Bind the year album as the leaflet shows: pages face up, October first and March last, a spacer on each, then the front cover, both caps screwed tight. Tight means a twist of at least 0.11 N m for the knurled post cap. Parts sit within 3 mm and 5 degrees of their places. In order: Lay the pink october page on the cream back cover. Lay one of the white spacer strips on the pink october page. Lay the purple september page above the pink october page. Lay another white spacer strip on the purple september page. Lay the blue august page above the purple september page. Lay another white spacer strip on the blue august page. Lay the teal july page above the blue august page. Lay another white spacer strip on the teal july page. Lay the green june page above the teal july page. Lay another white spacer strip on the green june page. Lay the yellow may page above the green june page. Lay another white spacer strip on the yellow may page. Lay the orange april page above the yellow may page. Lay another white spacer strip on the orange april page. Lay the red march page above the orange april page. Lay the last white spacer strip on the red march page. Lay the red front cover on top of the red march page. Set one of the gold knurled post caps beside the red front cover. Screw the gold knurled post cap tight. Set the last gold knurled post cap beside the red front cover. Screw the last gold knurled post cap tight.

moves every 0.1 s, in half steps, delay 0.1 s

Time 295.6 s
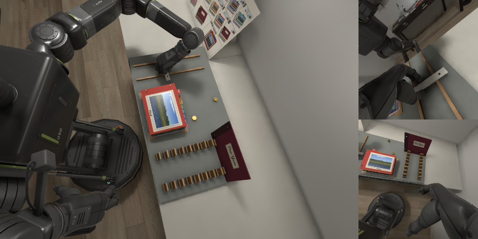C571 R454623245459588526589544491096t515488623i523606624m506606625r490540566l478539560e428603167 L500691378500600500597500525016t515468624i524437625m507437625r490459561l479460555e460634418

L498482496500496500500l500500498
L498474494500490500500r500499497l500499498
L498470490500484500500
L497464484500476500500
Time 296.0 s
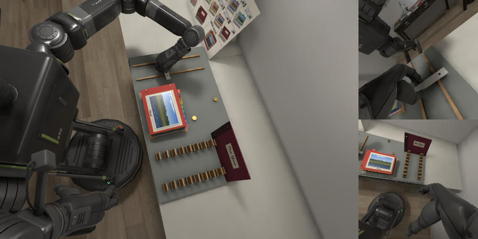C571 R454623245459588526589544491096t515488623i523606624m506606625r490540566l478539560e428603167 L500686377500600500595500531016t515468624i524437625m507437625r490459558l479460553e459633418

L495462478500468500500r500499498l500499499
L495462474500462500500
L495464474500462500500
L495464474500460500500
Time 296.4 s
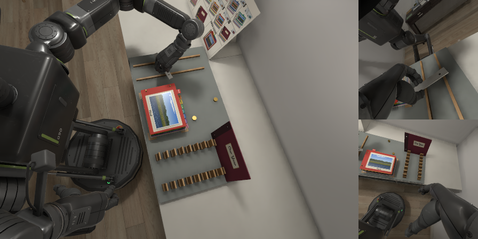C571 R454623245459588526589544491096t515488623i523606624m506606625r490540566l478539560e428603167 L499679372500600500584500554016t515468624i524437625m507437625r490458557l478459552e457631420

L495466474500460500500e482484513
L495472472500460500500
L495478474500462500500
L495486474498462500500
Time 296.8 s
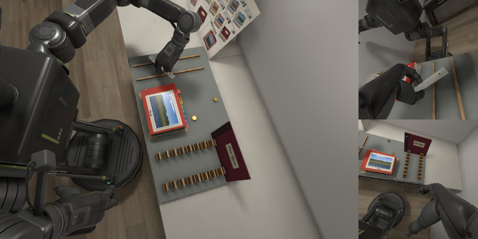C571 R454623245459588526589544491096t515488623i523606624m506606625r490540566l478539560e428603167 L498674367500600501566500575016t515468624i524437625m507437625r490458557l478459552e454629423

L495490474498460500500
L495494474500460500500
L495496472500460498500
L495498474498462498500
